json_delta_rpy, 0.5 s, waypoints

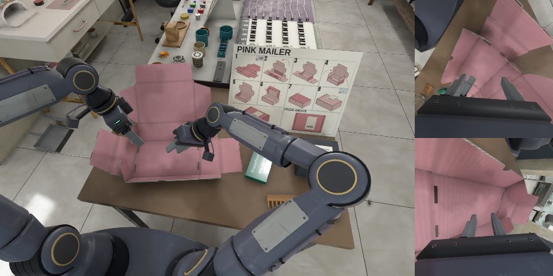R 411 -17 57, -12 68 -72, -43 62 66, 32. L 394 89 152, 4 -26 -96, 74 65 -14, 80. Base. Camera 49 -205 677, 56 12 -82, 16 -99 -3

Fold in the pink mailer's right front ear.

{"right": {"position": {"x": -26.5, "y": -64.7, "z": 27.5}, "rotation": {"roll": -8.6, "pitch": -19.5, "yaw": 30.6}, "grip": 0.56}, "left": {"position": {"x": 11.0, "y": -62.7, "z": -46.0}, "rotation": {"roll": 5.8, "pitch": -5.2, "yaw": -29.2}}, "base": {"forward": 0.0, "left": -0.1, "turn_left": 0.0}}
